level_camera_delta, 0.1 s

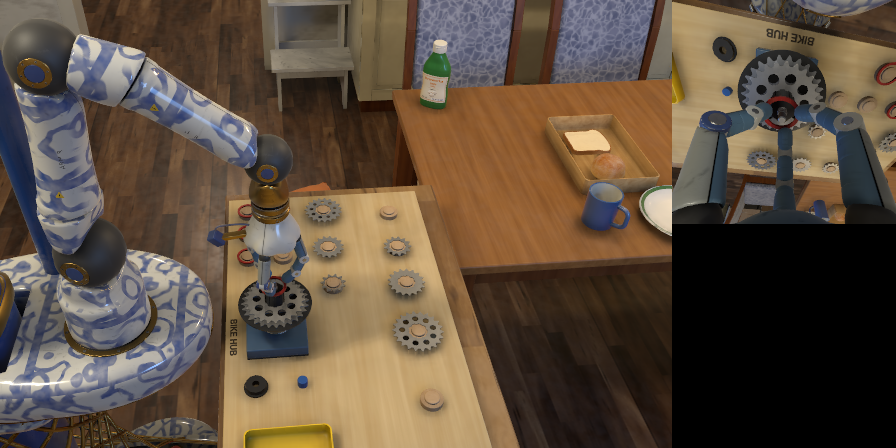R -93 839 812, 0 100 0, 25 0 97, 27, tips 0 -23 146, 18 12 145, -16 11 145. Base. Camera 995, 1 66 75, 100 -1 0

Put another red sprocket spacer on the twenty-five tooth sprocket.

R501506502497500501485t500508497i493494496m508494496 B500500500
